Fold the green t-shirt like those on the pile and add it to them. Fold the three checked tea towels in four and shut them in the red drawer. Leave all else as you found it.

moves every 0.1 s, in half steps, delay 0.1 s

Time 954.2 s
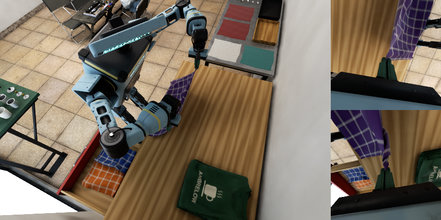C560 R495721344492598481593500463002e445654302 L542707449501599484407507537002e521653532

R550532482 L568540475497500490500
R551532480 L568542475496500492500
R550532479 L565542475496500492500
R548532481e527514517 L565542475495500489500e516514467
R543534484e526516516 L556544477495498489500
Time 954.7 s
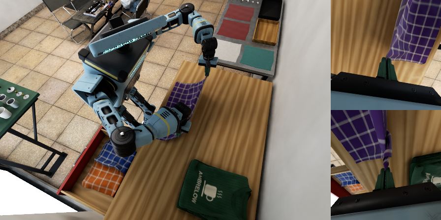C560 R509730339492598481593500463002e452659306 L560718442508598482408514537002e526658523

R537536487e521516515 L547548482497498490500
R531538488 L543552484497500490500
R531536488 L542550483495500489500
R528542488 L541558485496500492500
R531534488 L542550483496500492500
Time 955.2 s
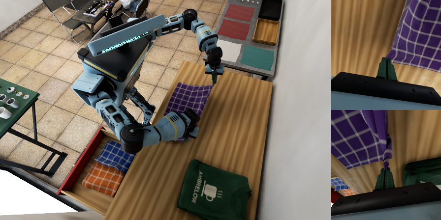C560 R519740335492598481593501463002e459665310 L573732436516596479409523536002e530664515

R527532490 L537546487497500490500
R521528491 L531542488495500489500
R520526492 L530540489495500489500
R521526491 L530542489497500490500
R523528492 L531542488497498490500
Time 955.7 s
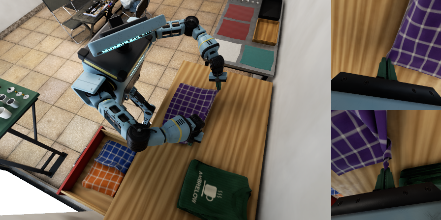C560 R526749332492598481593500463002e463670314 L583745433524594475412532535002e531671509

R520528492 L531540488496498492500
R516524494 L524534490497500493500
R515520493 L519528494497500493500
R514520495 L514524495
R511520495 L512524497498500496500
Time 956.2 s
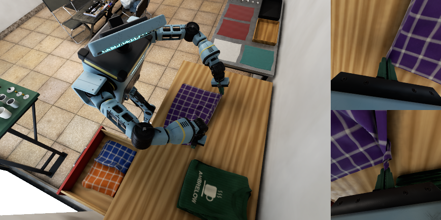C560 R532756330492598481593500463002e467676318 L590755430531591473414539534002e532678504

R507512497 L510514497
hold
hold
hold
hold
hold
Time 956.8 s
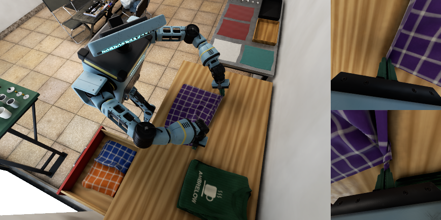C560 R533758329492598481593500463002e468678320 L592758429532591472415540533002e532680503

R501500498500500500510
R501500498500500500516
R503500500
R503500500500500500508
R503500500
R502496497502500501514
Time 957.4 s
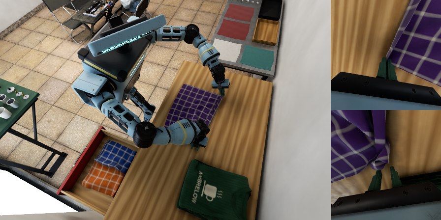C560 R534758329492598481593500463026e468678320 L592758429532591472415540533002e532680503

R499486487507500497500
R498474479515500493510e476480468
R504462491520502492500 Le503494500
R513456509524504490510
R519454518525504489500
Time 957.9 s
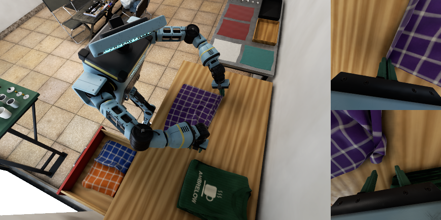C560 R534753326496599490593500462050e465675315 L592758429532591472415540533002e533680503

R518458520524504490508
R523464529521506491500
R526470539517506493507
R527474544517506493500
R528474540516506492500
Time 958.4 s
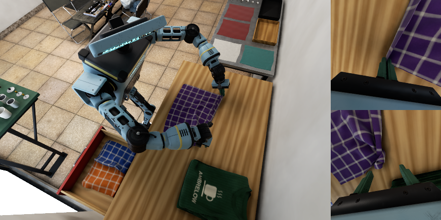C560 R540742333505599511591500458075e463673313 L592758429532591472415540533002e533679503

R518484523508504496500
R506496509503502500500
hold
R498500499
R497502498500498500495
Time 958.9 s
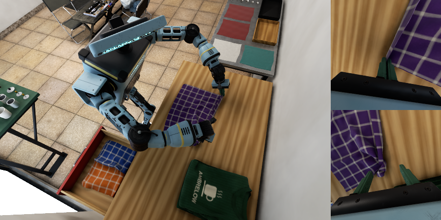C560 R544738339509598518589500455075e464674315 L592758429532591472415540533002e533679503

R488510496494490501500
R479518495490482503495e501494498
R476520492488478503500
R477520491486478505495
R475522490486478505500
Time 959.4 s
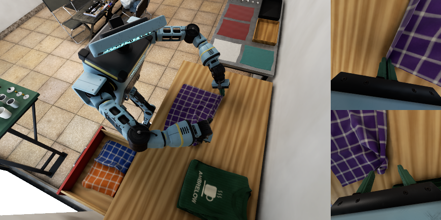C560 R540742338506599513594499466065e463673314 L592758429532591472415540533002e533679503

R476522492488476503495
R475520490488478503500
R477518491488480503500
R486512495492488501500
hold
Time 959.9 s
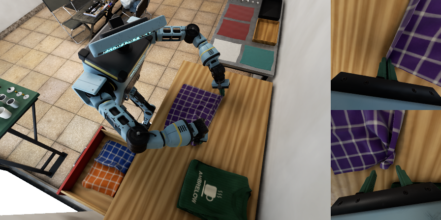C560 R534747336500600502599500487055e462673313 L592758429532591472415540533002e533679503

hold
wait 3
R499500502
hold
hold
hold
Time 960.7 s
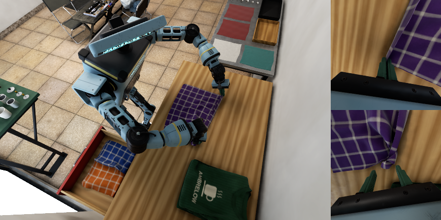C560 R533748336500600500599500488055e462674312 L592758429532591472415540533002e533679503

R502516501499500502496
R500534503499502502491
R499544504500504500500
R502540501501506498500
R500534503
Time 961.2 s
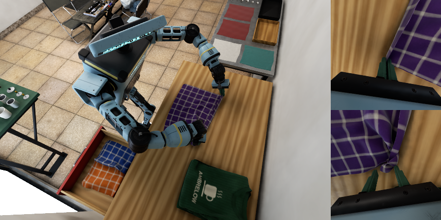C560 R533755336500600500599500486046e463677314 L592758429532591472415540533002e533679503

R500528503e505508506
R502524501
R500522500
R499514502
R500504500
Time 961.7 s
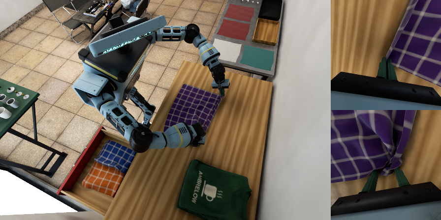C560 R533762336500600500599500485046e464681315 L592758429532591472415540533002e533679503

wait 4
R500502500499500502493
hold
hold
hold
R498502499500500500493
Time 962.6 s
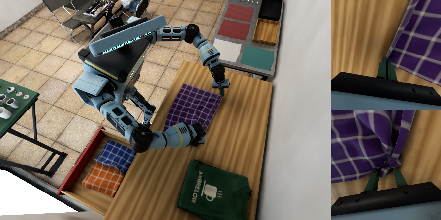C560 R533762337500600500599500485039e464681316 L592758429532591472415540533002e533679503

hold
hold
hold
R498502499502500501494
hold
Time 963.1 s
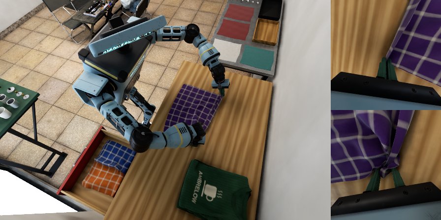C560 R533762337500600500599500485026e464681315 L592758429532591472415540533002e533679503

hold
R500502500499500502493
hold
hold
hold
R498502499500500500493
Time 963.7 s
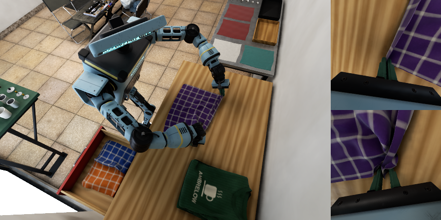C560 R533762336500600500599500485019e464681316 L592758429532591472415540533002e533679503

hold
hold
R500502500500500500495
hold
hold
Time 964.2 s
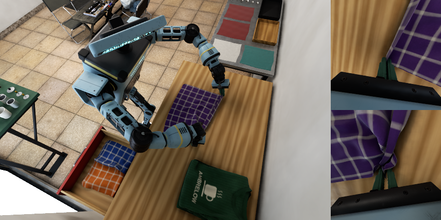C560 R533762337500600500599500485009e464681315 L592758429532591472415540533002e533679503

R500506497499500502495
R500506497499500502495
hold
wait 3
R498494499
R499480502
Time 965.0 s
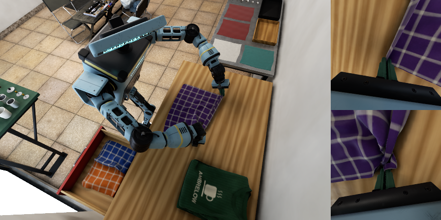C560 R533762337500600500599500485003e464681316 L592758429532591472415540533002e533679503

R502470504
R504468505
R504466508500508500500
R506462509500516500500
R506458509500520500500
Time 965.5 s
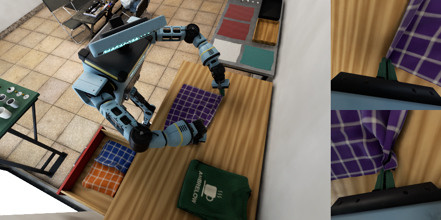C560 R534754338500600500598500483003e464677315 L592758429532591472415540533002e533679503

R506458509500520500500e503474502
R504460508500520500500e503472502
R504464508500520500500
R504474505500526500500
R503486502500532500500
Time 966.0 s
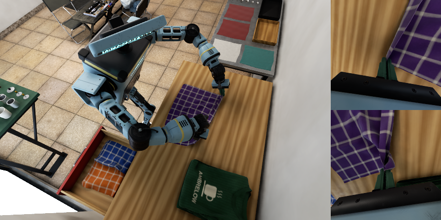C560 R535743340500600500593500464003e465671315 L592758429532591472415540533002e533679503

R500494500500536500500
R500494500500536500500
R501494498500536500500
R501494498500536500500
R500494500500536500500e502490501
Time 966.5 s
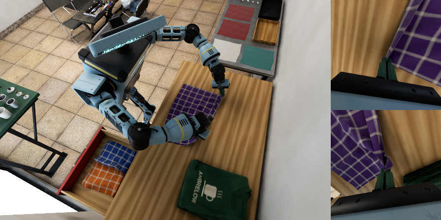C560 R536740340500600500576500435003e465670315 L592758429532591472415540533002e533679502

R500492500500536500500
R500494500500536500500
R501492498500536500500
R501492498500536500500
R502494501500536500500
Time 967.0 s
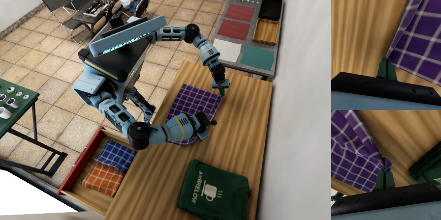C560 R536739340500600500550500413003e465668315 L592758429532591472415540533002e533679503

R500494500500536500500
R500494500500536500500e503492502
R501494498500536500500
R500494500500536500500
R500494500500536500500
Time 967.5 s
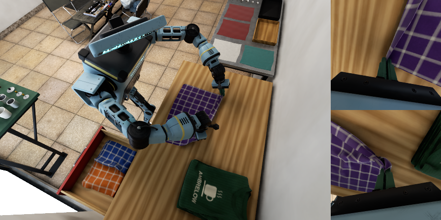C560 R536737340500600500517500401003e465667315 L592758429532591472415540533002e533679503

R500492500500536500500
R501492498500536500500
R501494498500532500500e499488502
R500496500500520500500
hold
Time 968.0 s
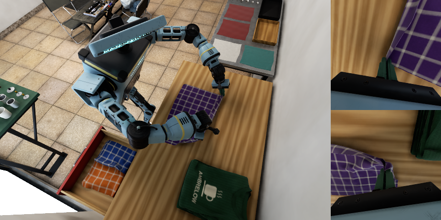C560 R536735340500600500483500401003e465665315 L592758429532591472415540533002e532679502

hold
hold
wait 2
L500500500
R500500500500502500500
R500500500500520500500
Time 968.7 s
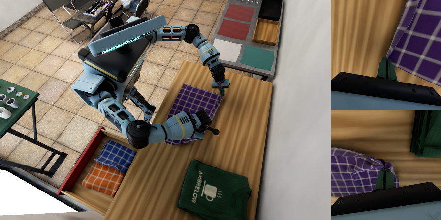C560 R536735340500600500480500402003e465665315 L592758429532591472415540533002e532679502

R500500500500540500500
R500500500498558499500
R500500500498570499500
R500500500500578500500e502494501
R500500500500584500500
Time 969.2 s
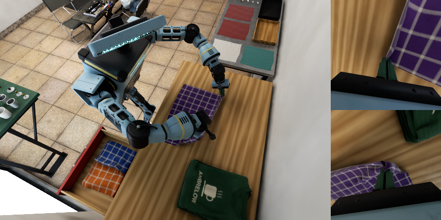C560 R536735340500600500436500423003e465665315 L592758429532591472415540533002e532679502

R500500500500586500500
R500498500500586500500e500490503
R500500500500582500500
R501500498498576499500
R500502500500570500500
